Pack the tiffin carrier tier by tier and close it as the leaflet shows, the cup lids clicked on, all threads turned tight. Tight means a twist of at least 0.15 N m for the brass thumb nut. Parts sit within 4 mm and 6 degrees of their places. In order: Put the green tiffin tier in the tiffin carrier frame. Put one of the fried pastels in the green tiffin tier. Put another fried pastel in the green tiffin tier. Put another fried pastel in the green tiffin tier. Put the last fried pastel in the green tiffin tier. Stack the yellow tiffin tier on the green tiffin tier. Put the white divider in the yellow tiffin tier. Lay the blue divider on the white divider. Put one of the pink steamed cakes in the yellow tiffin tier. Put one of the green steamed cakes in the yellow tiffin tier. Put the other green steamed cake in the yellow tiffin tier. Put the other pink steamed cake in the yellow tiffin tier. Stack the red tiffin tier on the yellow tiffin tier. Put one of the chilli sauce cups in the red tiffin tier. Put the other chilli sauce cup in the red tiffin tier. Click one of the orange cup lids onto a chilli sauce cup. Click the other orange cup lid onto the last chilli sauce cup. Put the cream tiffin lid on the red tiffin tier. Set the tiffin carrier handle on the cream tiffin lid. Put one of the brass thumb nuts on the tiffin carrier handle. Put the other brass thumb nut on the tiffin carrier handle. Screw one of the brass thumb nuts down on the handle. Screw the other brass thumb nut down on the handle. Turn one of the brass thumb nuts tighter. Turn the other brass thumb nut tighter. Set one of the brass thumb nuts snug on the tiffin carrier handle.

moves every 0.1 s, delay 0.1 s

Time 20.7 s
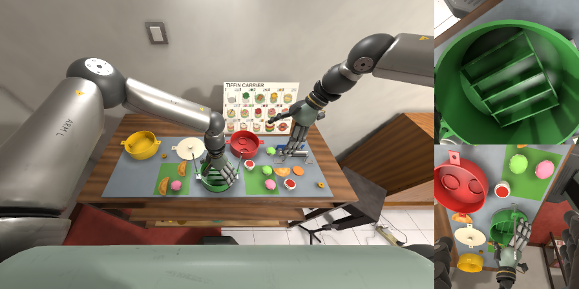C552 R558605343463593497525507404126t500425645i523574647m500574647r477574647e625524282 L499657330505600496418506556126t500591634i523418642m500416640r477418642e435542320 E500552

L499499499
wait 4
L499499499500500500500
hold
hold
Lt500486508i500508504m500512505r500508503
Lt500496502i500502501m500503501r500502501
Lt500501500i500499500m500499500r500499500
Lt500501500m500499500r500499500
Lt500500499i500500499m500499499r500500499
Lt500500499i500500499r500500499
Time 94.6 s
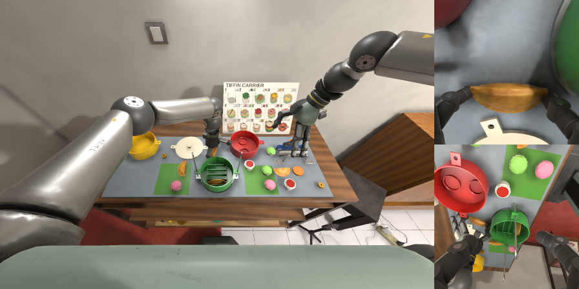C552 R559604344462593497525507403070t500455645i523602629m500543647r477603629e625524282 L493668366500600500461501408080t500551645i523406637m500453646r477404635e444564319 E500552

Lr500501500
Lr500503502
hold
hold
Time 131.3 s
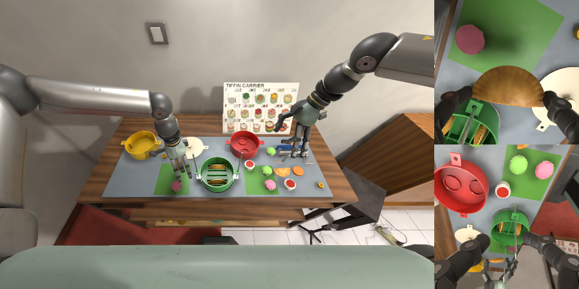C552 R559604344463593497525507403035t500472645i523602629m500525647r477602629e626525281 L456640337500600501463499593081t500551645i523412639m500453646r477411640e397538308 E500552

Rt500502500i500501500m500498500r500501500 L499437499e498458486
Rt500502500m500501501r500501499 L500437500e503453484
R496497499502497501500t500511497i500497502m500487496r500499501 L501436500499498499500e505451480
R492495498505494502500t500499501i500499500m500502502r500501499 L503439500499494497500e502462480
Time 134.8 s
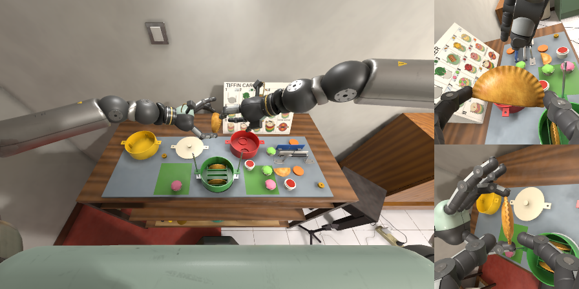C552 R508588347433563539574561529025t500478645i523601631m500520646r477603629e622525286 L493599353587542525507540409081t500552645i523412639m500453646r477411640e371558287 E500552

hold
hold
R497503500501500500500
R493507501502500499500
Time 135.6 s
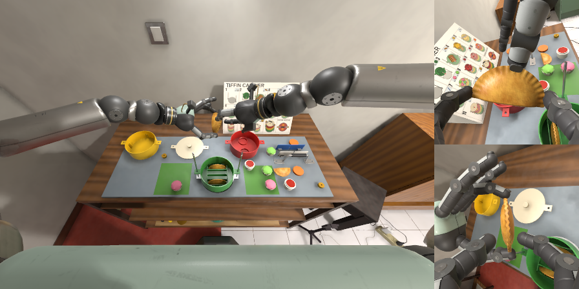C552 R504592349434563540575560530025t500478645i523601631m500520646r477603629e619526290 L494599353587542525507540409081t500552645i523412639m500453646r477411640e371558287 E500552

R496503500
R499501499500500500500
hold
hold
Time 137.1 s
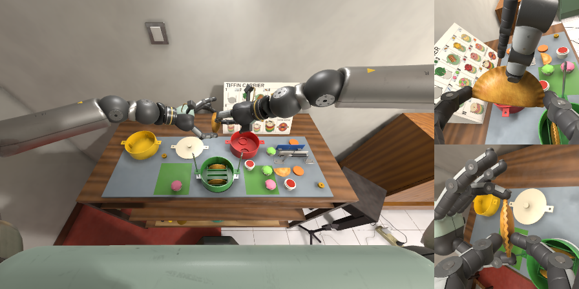C552 R502593350434563540575559530007t500487645i523600632m500512646r477603629e617526293 L494599353587542525507540409081t500552645i523412639m500453646r477411640e371558287 E500552

Rt500499500m500499500
R500499499t500502499i500501499m500495498r500498502
Ri500499501m500494497r500495504
Rt500504499i500497502r500494505
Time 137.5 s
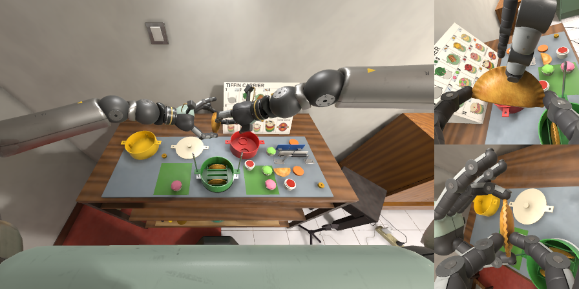C552 R502593350434563540575559530005t500488645i523600632m500510647r477602629e617526293 L494599353587542525507540409081t500552645i523412639m500453646r477411640e371558287 E500552

Ri500497502r500494505
Rr500494504
Ri500495504r500494504
Ri500494504r500494504
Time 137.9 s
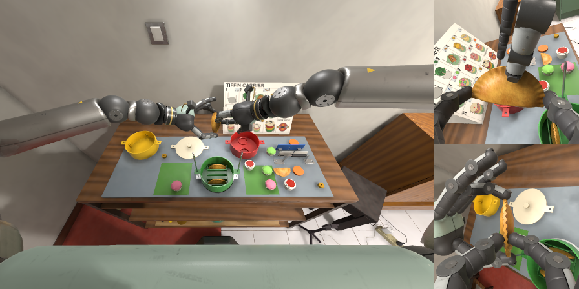C552 R502593350434563540575559530004t500488645i523596635m500510646r477595635e617526293 L494599353587542525507540409081t500552645i523412639m500453646r477411640e371558287 E500552

Lt500496500m500505500
Lt500499500m500502500
Ri500498501r500498501 Lt500501500m500499500
hold
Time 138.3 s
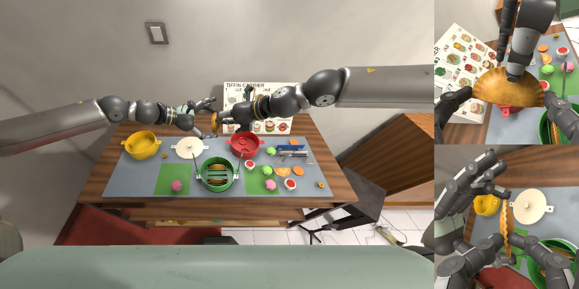C552 R502593350434563540575559530004t500488645i523590639m500510646r477589639e617526293 L494599353587542525507540409082t500552645i523412639m500452646r477411640e371558287 E500552

Lt500501500m500499500
Lt500501500m500499500
Lt500503500m500497500
Lt500507500i500495497m500493500r500495497
Lt500506500i500492495r500491494
Lt500503500i500491494r500489492
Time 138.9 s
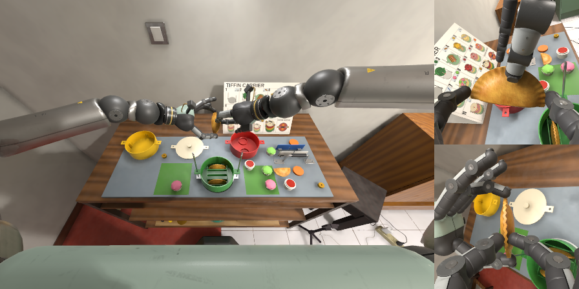C552 R502593350434563540575559530004t500488645i523589639m500510646r477588639e617526293 L494599353587542525507540409089t500555645i523411639m500448646r477411639e371558287 E500552

Li500492494r500492493
Lt500499500i500493495r500494495
Li500495496
hold
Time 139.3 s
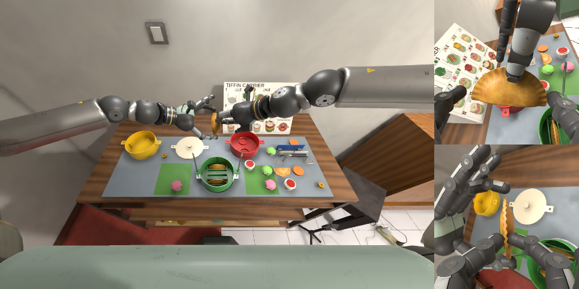C552 R502593350434563540575559530004t500488645i523589639m500510646r477588639e617526293 L494599353587542525507540409096t500558645i523401632m500444646r477400631e371558287 E500552

L499499498i500499499
L495497497
R501498498 L489494496501500500500
R504495496 L480490494503502502500
R508492493499501500500 L475489491506505504500
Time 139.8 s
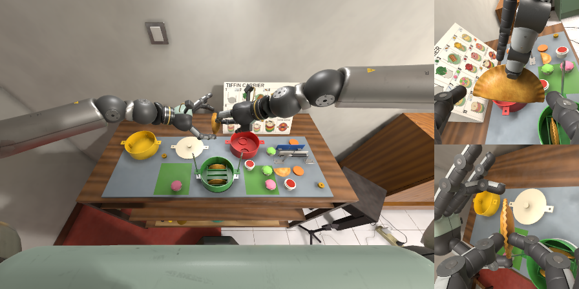C552 R502593350434563540575559530004t500488645i523589639m500510646r477588639e617526292 L491598352587542526508540409095t500557645i523398630m500444646r477398629e369558285 E500552

R510492491495505499500 L476493493513510507500
R509496489489509498500 L480498495520516511500
R503505491481515497500e485482508 L482502497524519514500
R497514493476519496500e472479518 L483502498525519515500
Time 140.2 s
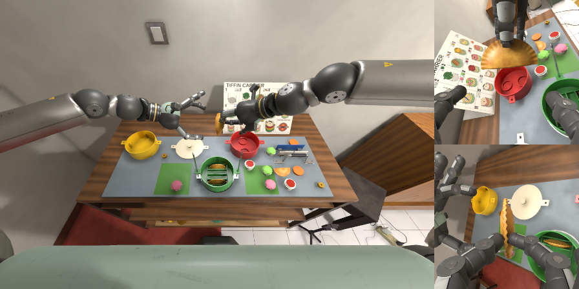C552 R506591347437567539577560520004t500488645i523589639m500510646r477588639e619524290 L481595350586547522490557418095t500557645i523398630m500444646r477398629e365554280 E500552

R494516494474522495500 L483503498525520515500
R493512493474524494500 L483503497525521514500
R494507493476525493500 L483502496525522514500
R495502493478526492500 L483502496524522513500e502487501
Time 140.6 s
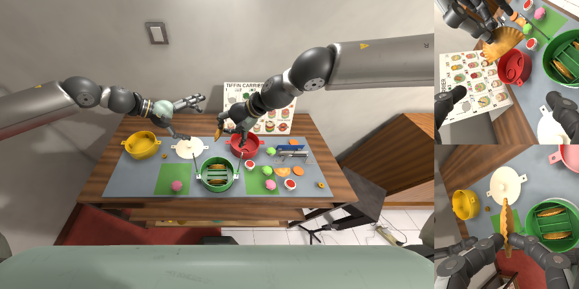C552 R504598344453584528580554472004t500488645i523589639m500510646r477588639e606516298 L474597349580558517455576452095t500557645i523398630m500444646r477398629e365549279 E500552

R495500493479527491500 L484502496523523513500e501487502
R494500493481528490500 L484502496523524513500e504488503
R494506493483529489500t500504498m500496499 L484502497522525512500e503488503
R494515494484529488500 L484502498521526511500e504487504
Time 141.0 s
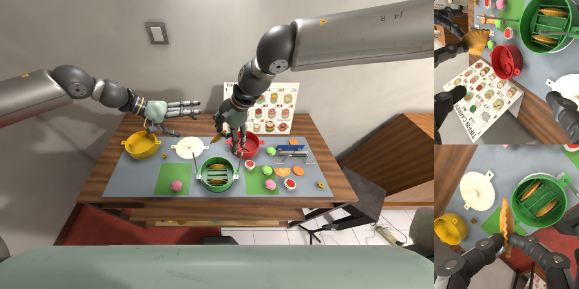C552 R502599341473595515564529429004t500488645i523589639m500510646r477588639e589510304 L466598347573568513432573499095t500557645i523398630m500444646r477398629e365544278 E500552

R494534494487527488500 L484503497520527511500
R495551494490525488500 L484502497520528511500
R497559494492524488500 L484502497519527511500
R497558495493523488500e457536518 L485502497518528510500
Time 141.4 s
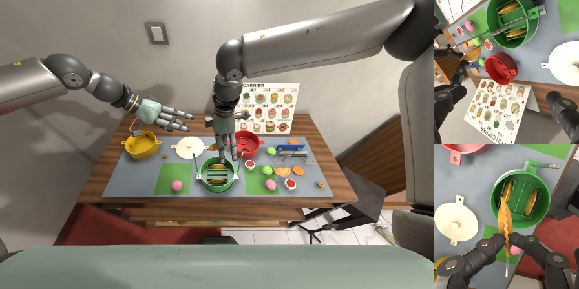C552 R500613339494600502532503405003t500489644i523589639m500510647r477588639e570515313 L458600346565576507431554548095t500557645i523398630m500444646r477398629e367539279 E500552

R497553495494519490500e462533513 L485502496518530510500
R498545496496514493500 L484502496517530509500
R499539497498508496500 L484502496516531509500
R501534498499503499500 L485503497515532509500e508485507
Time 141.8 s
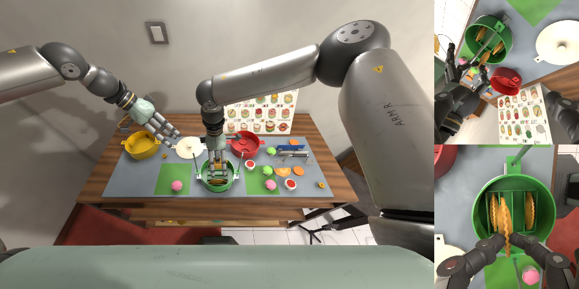C552 R499636337508599492503491400003t500489644i523589639m500510647r477588639e554529318 L451601345556583503454528585095t500557645i523398630m500444646r477398629e368534280 E500552

R502524499 L486502497514531508500e510483507
R502516499 L485502497513531508500
R501507499 L486502496512528507500
R500501499 L488501496510523506500
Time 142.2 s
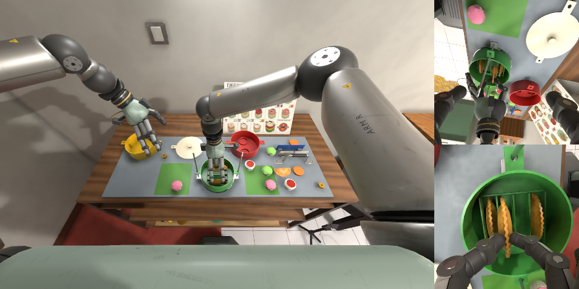C552 R499648337509599490500490400003t500489644i523589639m500510647r477588639e551537320 L443603344545589497497505600095t500557645i523398630m500444646r477398629e371528281 E500552

L492501497507517505500
L497500498505510503500
L499500499502504501500
hold
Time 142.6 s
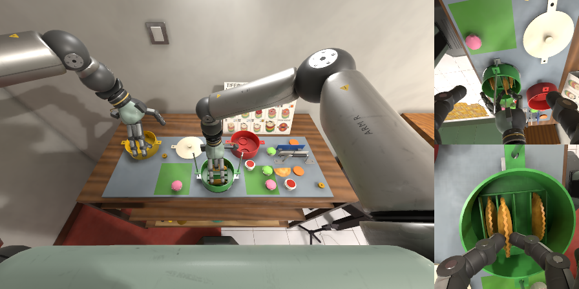C552 R498648337509599490501490400003t500489644i523589639m500510647r477588639e551538320 L439604343538593497523493597095t500557645i523398630m500444646r477398629e372526282 E500552

Rt500502499m500494498
hold
hold
hold
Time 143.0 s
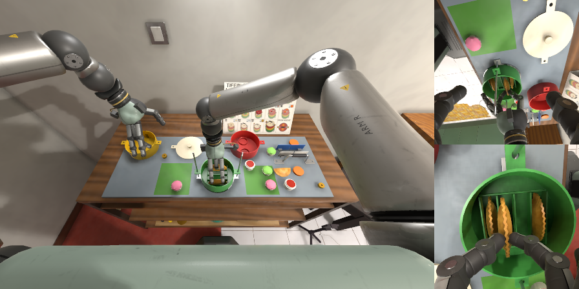C552 R498648337509599490501490400003t500489644i523589639m500510647r477588639e551538320 L439604343538593497524493597095t500557645i523398630m500444646r477398629e372526282 E500552

R502499498 L502499498
L503499498
hold
hold
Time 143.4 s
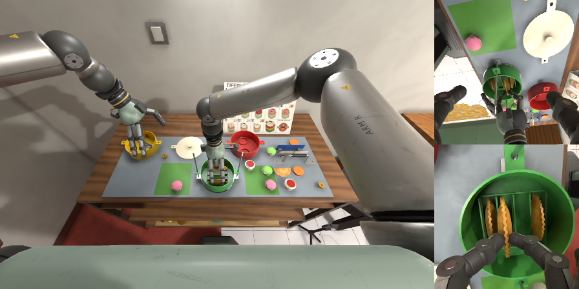C552 R499648336509599490501490400003t500489644i523589639m500509647r477588639e552538320 L439604343538593497524493597095t500557645i523398630m500444646r477398629e372526282 E500552

hold
Rm500496498r500501500
Ri500501499r500502499
Ri500502499m500497499r500502499
Rt500502500i500503498r500503499
Ri500503498r500503498
Ri500503498
Ri500503498m500497499r500504497
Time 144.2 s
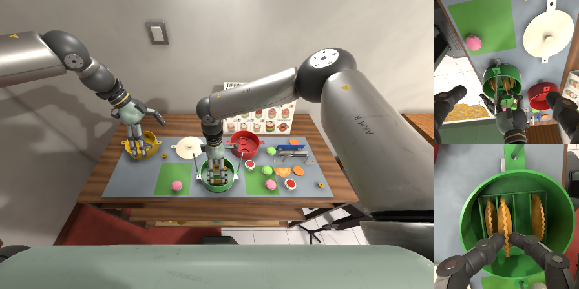C552 R499648336509599490501490400004t500489645i523591638m500510647r477594637e552538320 L439604343538593497524493597095t500557645i523398630m500444646r477398629e372526282 E500552

R501501499
R501503498499501501500i500502499r500507494
R501503497
R501503497499501501500
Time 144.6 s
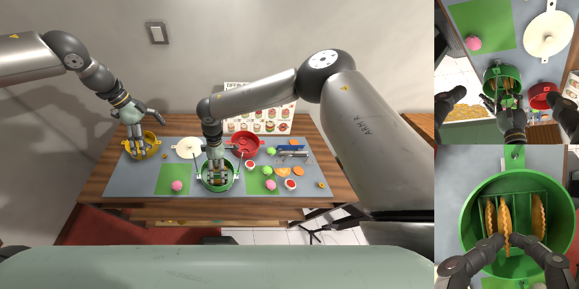C552 R499649336509599490500490401004t500489645i523594636m500510647r477596635e552538320 L439604343538593497524493597095t500557645i523398630m500444646r477398629e372526282 E500552

R501503497499501501500
R501503498
R501503498
R500504498
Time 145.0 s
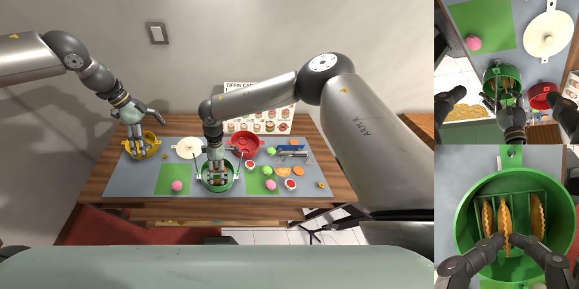C552 R499651336507599488499488401004t500489645i523595635m500510647r477593637e552540321 L439604343538593497524493597095t500557645i523398630m500444646r477398629e372526282 E500552

R500504499
R501504499
R501504499
R501504499
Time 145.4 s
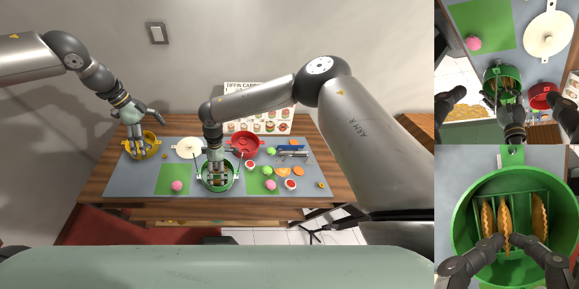C552 R498653336508599488499488401004t500489645i523595635m500510647r477593637e552541321 L439604343538593497524493597095t500557645i523398630m500444646r477398629e372526282 E500552

R501502499
hold
hold
Rt500501499m500499499r500503498
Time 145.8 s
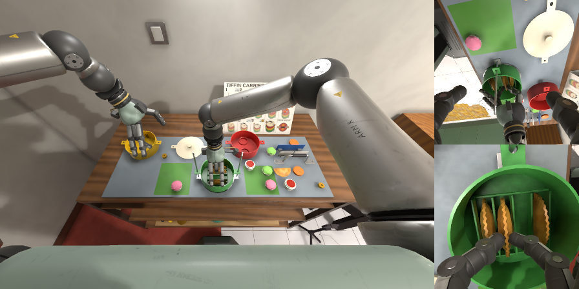C552 R498654336508599488499488401004t500489645i523595635m500510647r477593637e552542321 L439604343538593497524493597095t500557645i523398630m500444646r477398629e372526282 E500552

Rt500501500m500499500r500501500
Rt500499500m500501500
hold
Rt500495500i500504497m500505500r500505496
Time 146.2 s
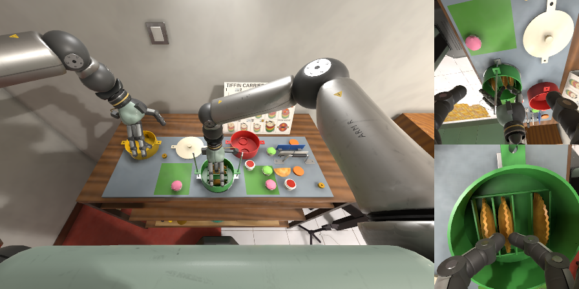C552 R498654336507599488499488401003t500489645i523595635m500510647r477594637e552542321 L439604343538593497524493597095t500557645i523398630m500444646r477398629e372526282 E500552

Ri500505495r500507495
Ri500505495r500507494
Ri500503497
R501498499
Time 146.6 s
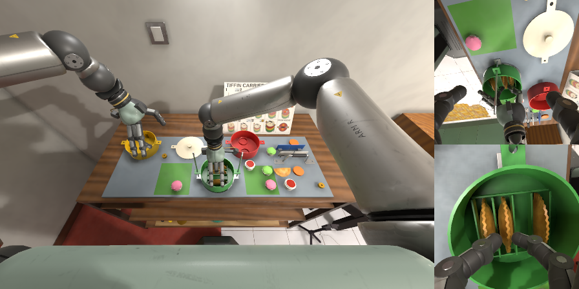C552 R498654336508599488499488401011t500485645i523598633m500514647r477599632e552542321 L439604343538593497524493597095t500557645i523398630m500444646r477398629e372526282 E500552

R501493499r500504497
R501488499
R501484498
R501479498
